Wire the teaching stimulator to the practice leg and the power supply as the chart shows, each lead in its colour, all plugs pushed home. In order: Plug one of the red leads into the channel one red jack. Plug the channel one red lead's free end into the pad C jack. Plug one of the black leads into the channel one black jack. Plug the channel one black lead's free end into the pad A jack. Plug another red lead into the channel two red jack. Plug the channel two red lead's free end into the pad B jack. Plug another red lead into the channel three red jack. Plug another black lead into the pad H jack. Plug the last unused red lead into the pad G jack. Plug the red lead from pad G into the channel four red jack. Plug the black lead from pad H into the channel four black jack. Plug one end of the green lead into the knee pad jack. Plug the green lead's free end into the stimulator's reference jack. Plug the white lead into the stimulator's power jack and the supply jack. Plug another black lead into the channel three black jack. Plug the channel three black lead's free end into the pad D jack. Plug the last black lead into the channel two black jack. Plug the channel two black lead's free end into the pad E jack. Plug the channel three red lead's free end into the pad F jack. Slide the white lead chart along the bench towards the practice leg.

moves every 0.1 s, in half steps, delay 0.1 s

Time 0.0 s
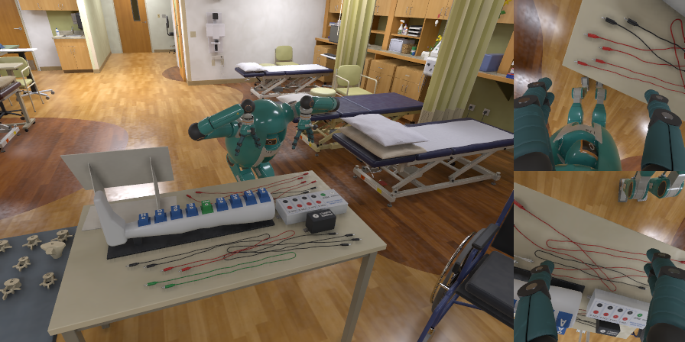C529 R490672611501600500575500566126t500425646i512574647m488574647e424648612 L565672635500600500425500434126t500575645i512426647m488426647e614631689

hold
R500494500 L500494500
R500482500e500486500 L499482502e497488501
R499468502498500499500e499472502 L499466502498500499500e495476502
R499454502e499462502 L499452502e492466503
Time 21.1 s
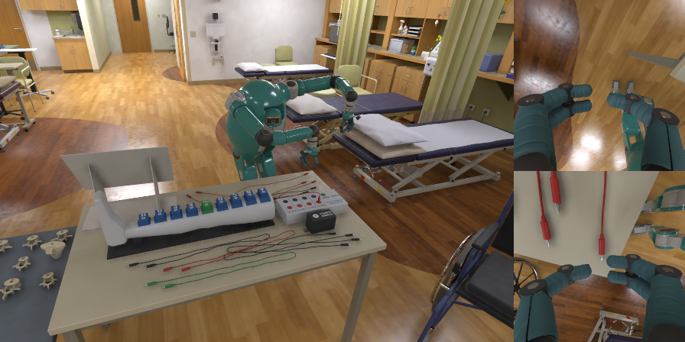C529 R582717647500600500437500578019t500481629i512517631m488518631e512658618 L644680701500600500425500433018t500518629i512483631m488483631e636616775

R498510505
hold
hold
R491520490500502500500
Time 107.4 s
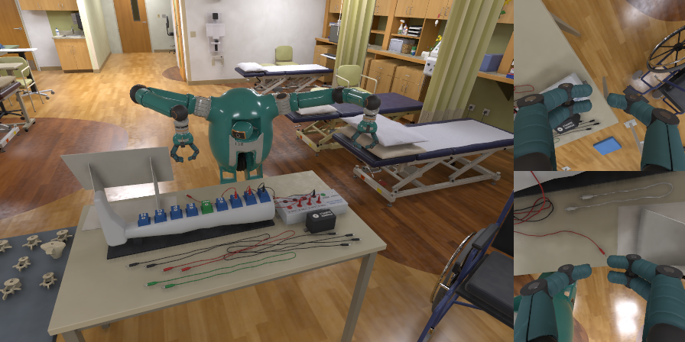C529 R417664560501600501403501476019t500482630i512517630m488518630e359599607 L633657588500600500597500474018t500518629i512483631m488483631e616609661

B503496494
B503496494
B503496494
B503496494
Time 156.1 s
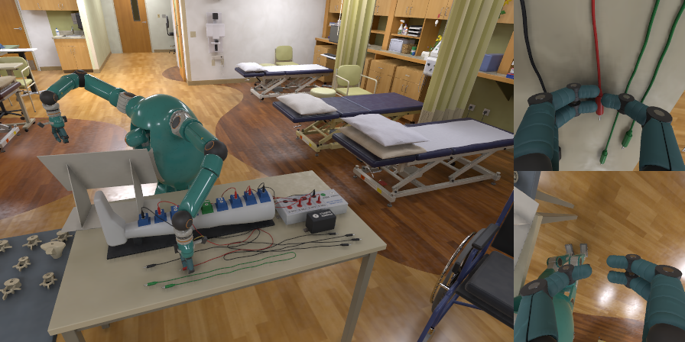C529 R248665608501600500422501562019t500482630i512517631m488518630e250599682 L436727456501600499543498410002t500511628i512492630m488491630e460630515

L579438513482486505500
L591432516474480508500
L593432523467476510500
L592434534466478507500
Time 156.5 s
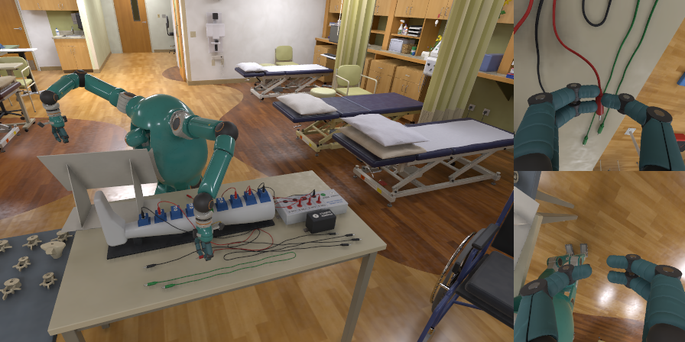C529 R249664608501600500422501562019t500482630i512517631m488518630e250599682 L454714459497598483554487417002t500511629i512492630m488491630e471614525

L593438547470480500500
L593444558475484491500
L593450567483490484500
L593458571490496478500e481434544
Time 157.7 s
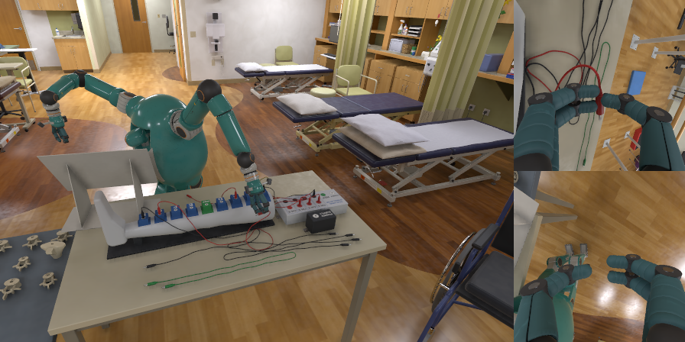C529 R248665608501600500422501562019t500482630i512517631m488518630e250599682 L511689496534585460539449423002t500511629i512492630m488491630e454576538

L599482552511524459500
L599482548510526456500
L594484543511530455500
L590486539511532455500
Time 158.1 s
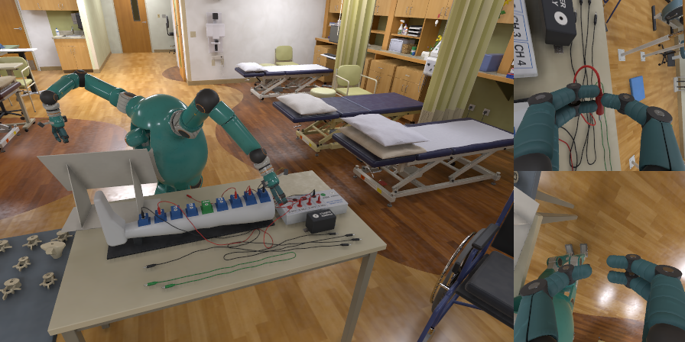C529 R248664608501600500422501562019t500482630i512517631m488518630e250599682 L536684508553573457502449414002t500511629i512492630m488491630e454586529

L584490537512532453500
L577494534512534453500
L563496525510536452500
L552500521507538449500
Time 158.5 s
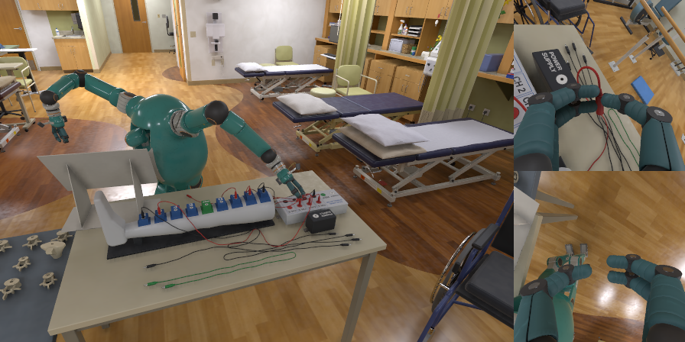C529 R249664608501600500422501562019t500482630i512517631m488518630e250599682 L552682514563559449468460414002t500511629i512492630m488491630e462594528

L536504518505536448500
L515506520501536448500
L489506530495534447500
L466506544491528446500
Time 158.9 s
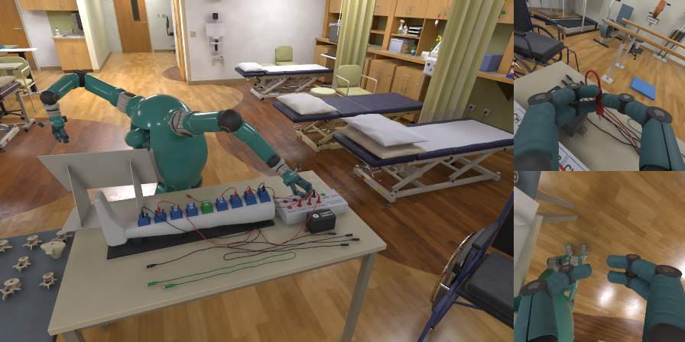C529 R249664608501600500422501562019t500482630i512517631m488518630e250599682 L558682518565535433434482427002t500511629i512492630m488491630e474604533

L446514564487518451500
L437528579484510456500
L446554574488504468500
L463576556491500481500
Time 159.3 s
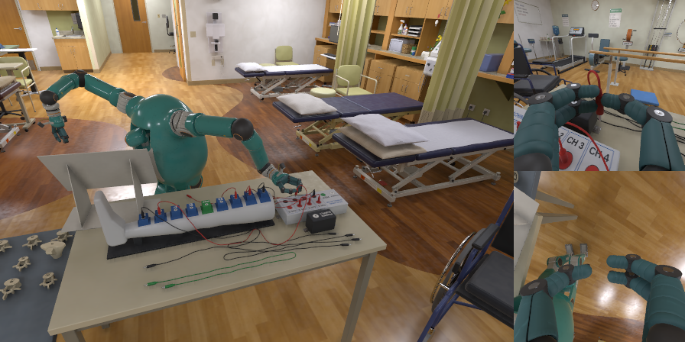C529 R248664608501600500422501562019t500482630i512517631m488518630e250599682 L546686533564506424423502436002t500511629i512492630m488491630e486616542

L480578531494500489500
L493564512
L497536501
L498514499
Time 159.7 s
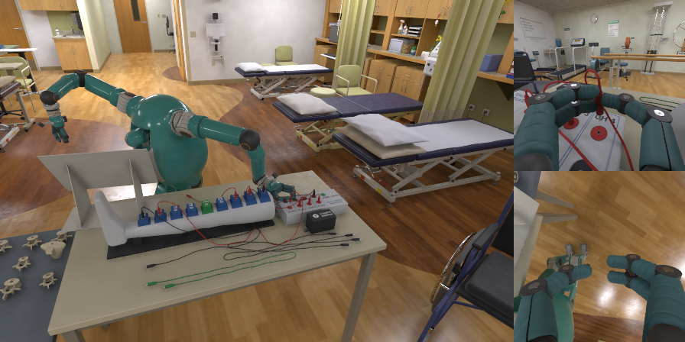C529 R249664608501600500422501562019t500482630i512517631m488518630e250599682 L542701538564499424424505436002t500511629i512492630m488491630e493632552

hold
hold
hold
L501502503503500499500
L500506504
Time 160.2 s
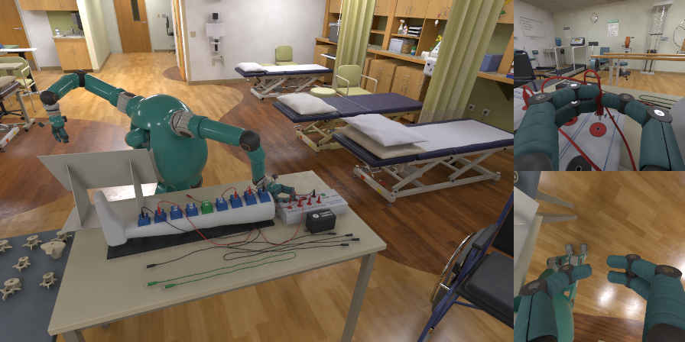C529 R249664608501600500422501562019t500482630i512517631m488518630e250599682 L542701538564499423424505436002t500511629i512492630m488491630e493634553

L500508504503500499500
L501508503
L499510502502500501500
L500512500502500501500
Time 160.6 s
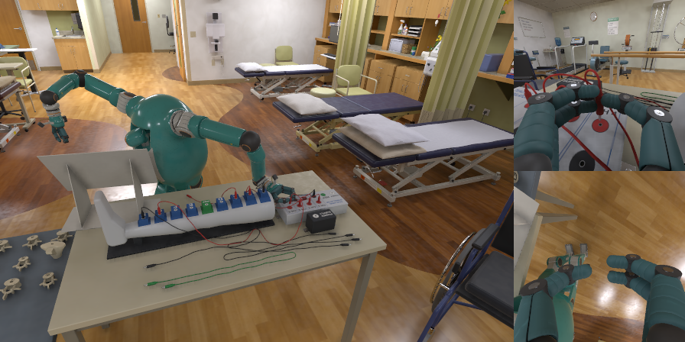C529 R249664608501600500422501562019t500482630i512517631m488518630e250599682 L542703539564501424424507436002t500511629i512492630m488491630e494635554

L501510498
L503508497
L503508497
L501508498
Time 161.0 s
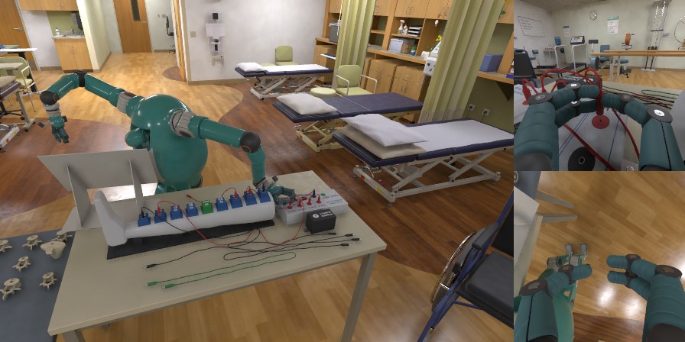C529 R248664608501600500422501562019t500482630i512517631m488518630e250599682 L543705539564501423424507436002t500511629i512492630m488491630e494636554

L500508500
L500508500
L500506500
hold
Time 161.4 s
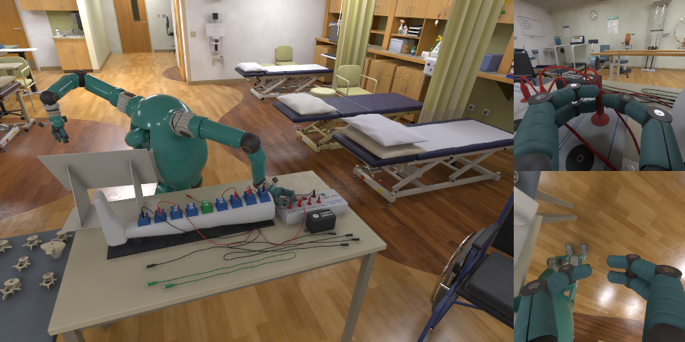C529 R248664608501600500422501562019t500482630i512517631m488518630e250599682 L543707539564501423424507436002t500511629i512492630m488491630e494637555

hold
L499508502
L499514502
L499518502
L499520502
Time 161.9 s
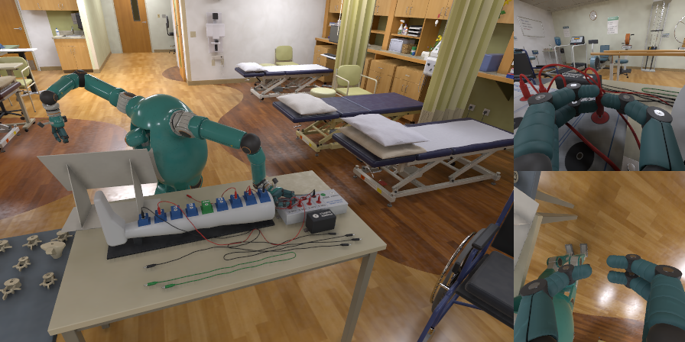C529 R248665608501600500422501562019t500482630i512517631m488518630e250599682 L543708539564500423424507436002t500511629i512492630m488491630e494638555

L499522502
L499522502
L500518500t500483488i500515492m500515491
hold
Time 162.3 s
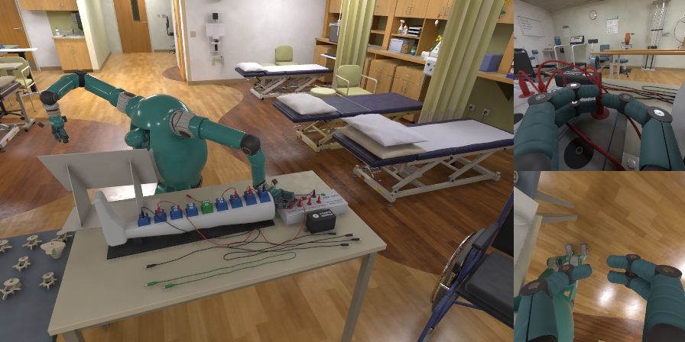C529 R248665608501600500422501562019t500482630i512517631m488518630e250599682 L542709539564501423423507436002t500511629i512492630m488491630e494640556

hold
L502508501
L500510500t500488492i500509495m500510494
L500508500t500499498i500499499m500500498
L497502503t500507501i500492500m500493500
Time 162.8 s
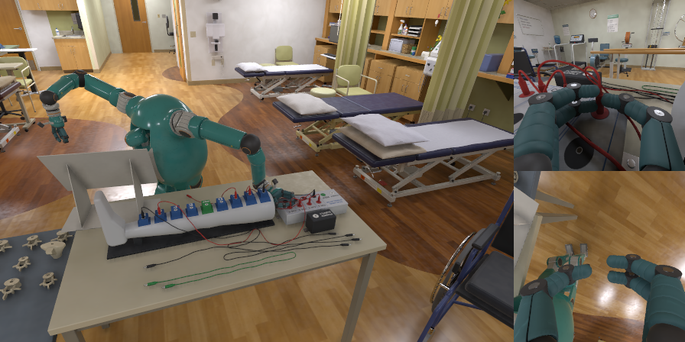C529 R248665608501600500422501562019t500482630i512517631m488518630e250599682 L543709539564502423423507436002t500511629i512492630m488491630e494639556

L486484516t500508502i500491501m500492500
L479456528t500508501i500492501m500492500
L490422524496500498500t500503500i500496501m500496500
L510400507494500499500i500499500m500499500
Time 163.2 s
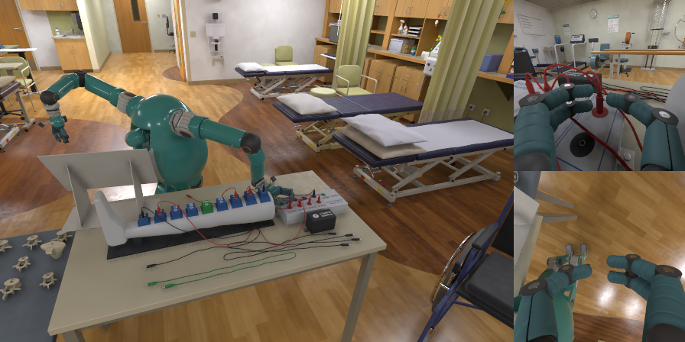C529 R249664608501600500422501562019t500482630i512517631m488518630e250599682 L540703543565502424424507436019t500519630i512483631m488483630e494633554

L548408471492496508500t500499500
L579428439491494520500
L588460429489488535500
L579488439489480545500
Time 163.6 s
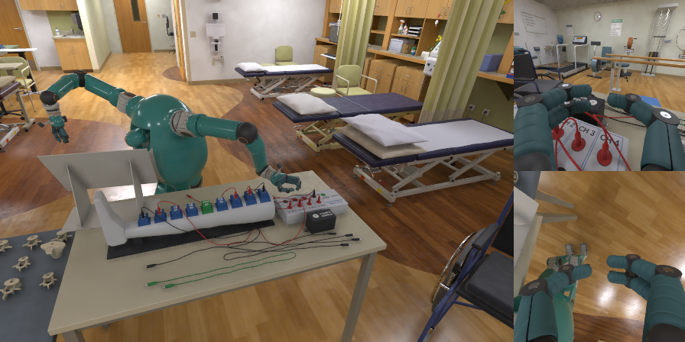C529 R248664608501600500422501562019t500482630i512517631m488518630e250599682 L549686537566502425425498434019t500519630i512483631m488482630e489621547

L556500457487474551500
L530502472485470555500
L504504476483470554500
L485506474481470553500
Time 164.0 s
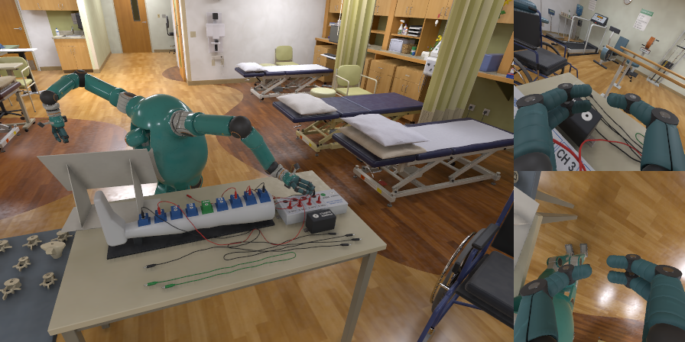C529 R249664608501600500422501562019t500482630i512517631m488518630e250599682 L562685527574521436444466424019t500518630i512483631m488482630e482612539

L467506470479470554500
L455506463479472552500
L446506454479472552500
L440504448482474551500
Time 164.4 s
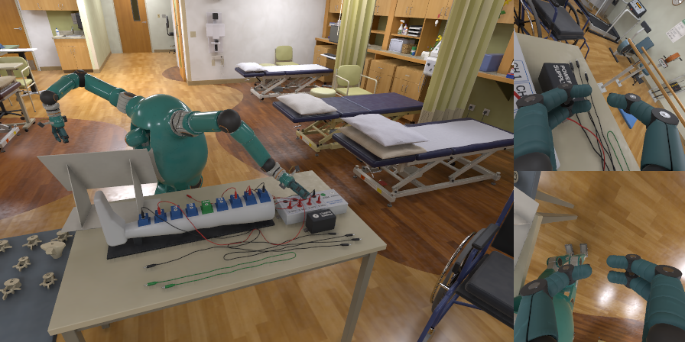C529 R249664608501600500422501562019t500482630i512517631m488518630e250599682 L556687521574542448481438424019t500518630i512483631m488482630e471603531

L432502440485476550500
L427502437485476550500
L422502433485476548500
L419498430488478547500
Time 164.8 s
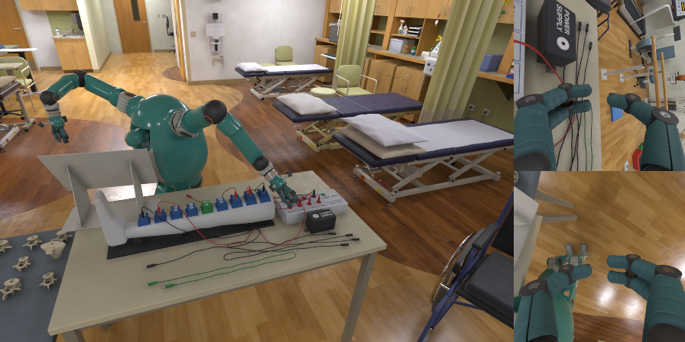C529 R248664608501600500422501562019t500482630i512517631m488518630e250599682 L541688508564562454521429433019t500518630i512483631m488482630e459592528

L416494428491482546500
L412494431492482544500
L408494431495484541500
L403494432498490540500
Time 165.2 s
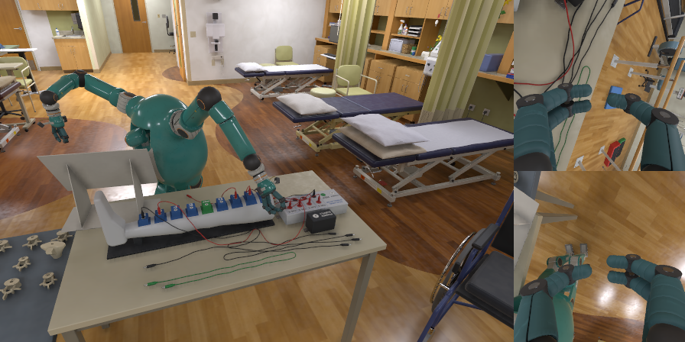C529 R248664608501600500422501562019t500482630i512517631m488518630e250599682 L522688493547577457554437444019t500518630i512483631m488482630e455581534

L400494434501494538500
L396496437504496535500
L391498439505502533500
L389500445508506532500
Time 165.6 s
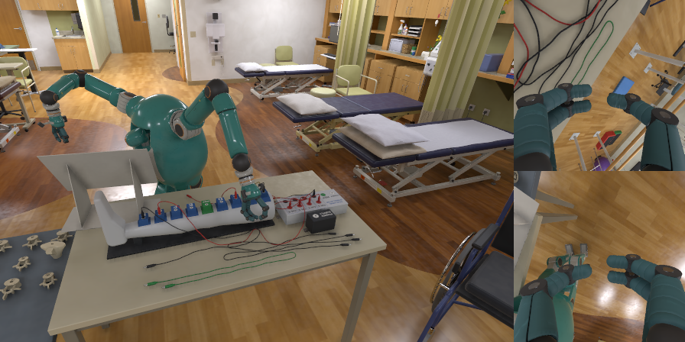C529 R249664608501600500422501562019t500482630i512517631m488518630e250599682 L500686478526588460572455448019t500518630i512483631m488482630e461577543

L384504451512510527500
L381506457513512521500
L380512465513516515500e505528474
L378516470515520511500
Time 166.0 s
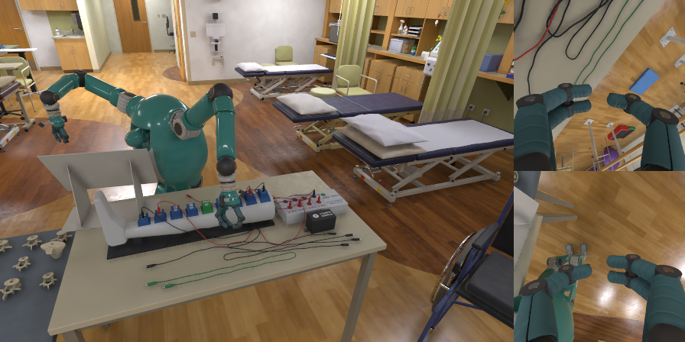C529 R249664608501600500422501562019t500482630i512517631m488518630e250599682 L474687467506594466576474440019t500518630i512483631m488482630e464581541

L377518477516522507500
L378524484516522503500
L385526489515522500500e526584461
L394528493514522497500e543624462
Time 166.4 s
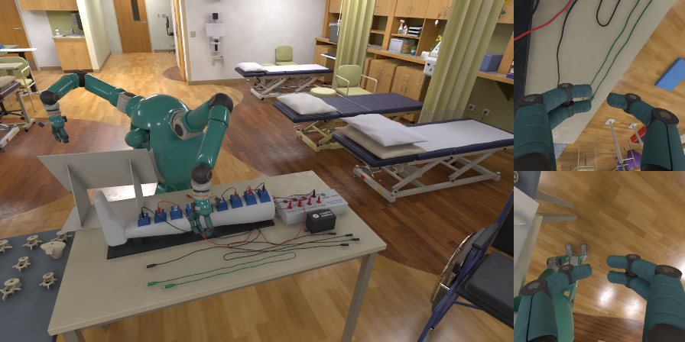C529 R249664608501600500422501562019t500482630i512517631m488518630e250599682 L447691462497597478566486426019t500518630i512483631m488482630e466591534

L399530491512522497500e535658461
Re499498502 L403532492513520495500e502662451
L401544496514518493500
L387550494511520494500
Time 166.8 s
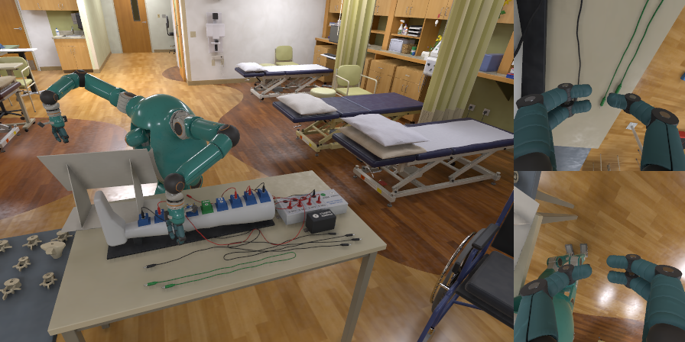C529 R249664608501600500422501562019t500482630i512517631m488518630e250599682 L425698460496599489553493416019t500518630i512483631m488482630e471622524

L389560493511518494500
L404568491509516495500
L425572491508510497500
L455568493504506500500
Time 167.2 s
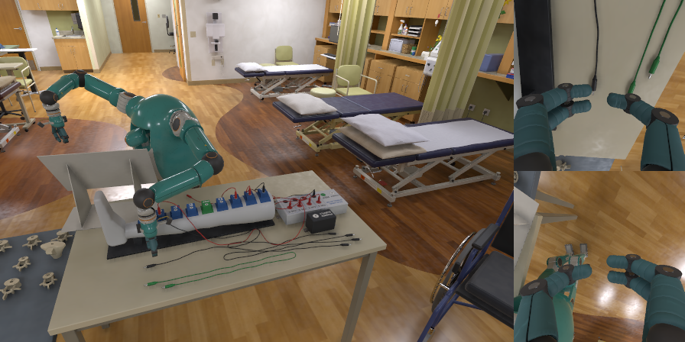C529 R248664608501600500422501562019t500482630i512517631m488518630e250599682 L401710458499600498541498409019t500518630i512483631m488482630e454644513

L478552495
L495526498
hold
hold
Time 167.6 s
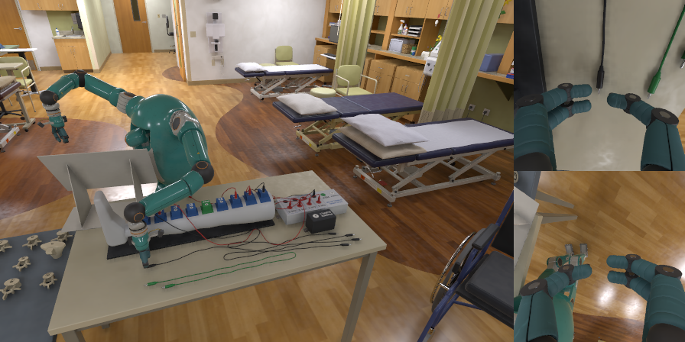C529 R249664608501600500422501562019t500482630i512517631m488518630e250599682 L395721457500600500538500408019t500518630i512483631m488482630e446652511

hold
L509518504500502500500
L518536508501504498500
L522540510501504498500
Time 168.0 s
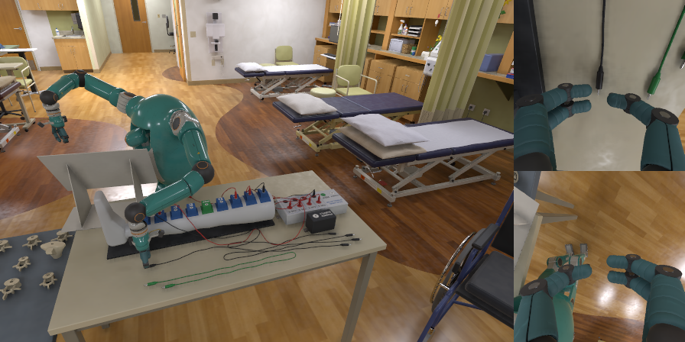C529 R248664608501600500422501562019t500482630i512517631m488518630e250599682 L396723458500600500538500407019t500518630i512483631m488482630e448653512

L520532509500504500500
L513524506
L505518502500502500500
hold
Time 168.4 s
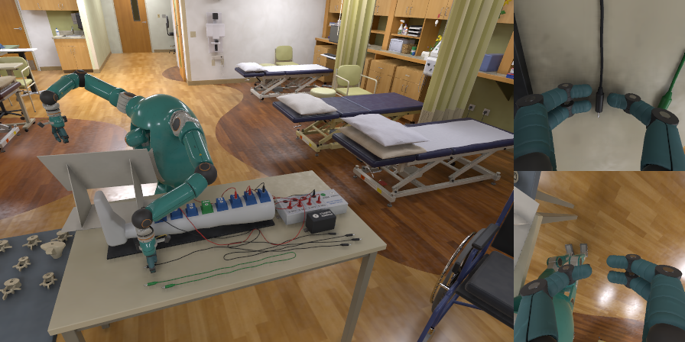C529 R249664608501600500422501562019t500482630i512517631m488518630e250599682 L399729459500600500536500407019t500518630i512483631m488482630e449654513

hold
hold
Lm500500501
Lt500497501i500504501m500504501
Lt500496501
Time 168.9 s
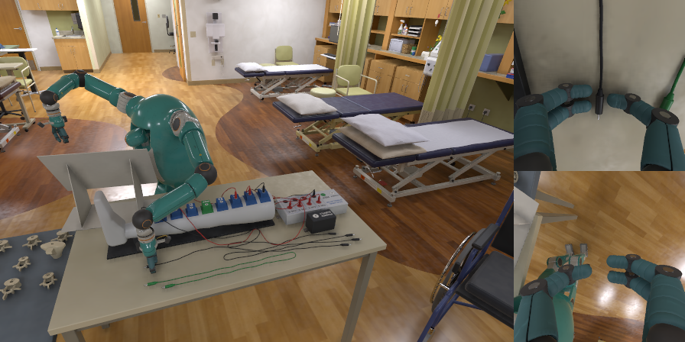C529 R248665608501600500422501562019t500482630i512517631m488518630e250599682 L399730459500600500535500406018t500518629i512483630m488483630e449655513

L502504501t500496500i500505500m500504500
L502502501t500497500i500505500m500505500
Lt500497500i500505500m500505500
L500500500t500497500i500504500
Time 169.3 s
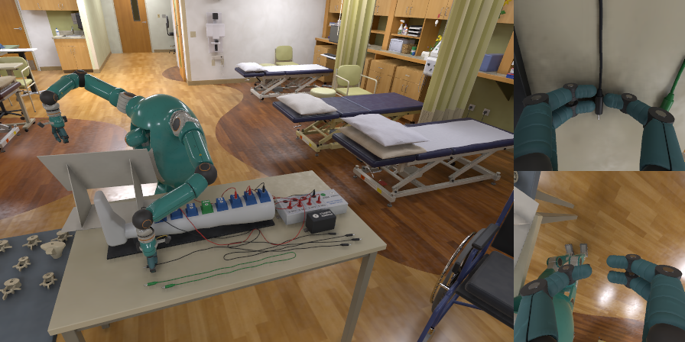C529 R248665608501600500422501562019t500482630i512517631m488518630e250599682 L400730459500600500535500406008t500514629i512489630m488488630e449654513

Lt500502500i500502500m500499500
Lt500495496i500504497m500504497
L500502500t500488492i500509494m500510494
Lt500483489i500513492m500514492
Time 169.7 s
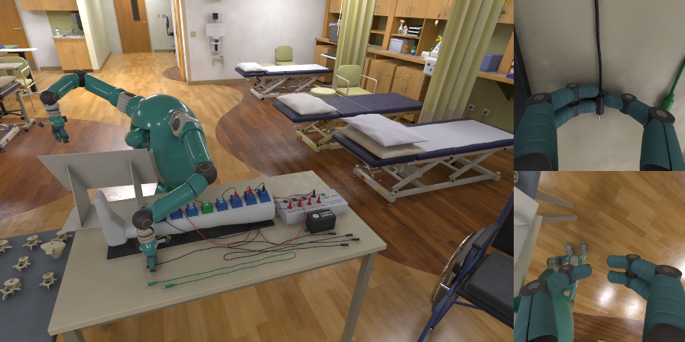C529 R248664608501600500422501562019t500482630i512517631m488518630e250599682 L400730460500600500535500406005t500513628i512491630m488490630e449654513

Lt500484489i500514492m500514492
hold
L500502500m500514492
Lt500484489
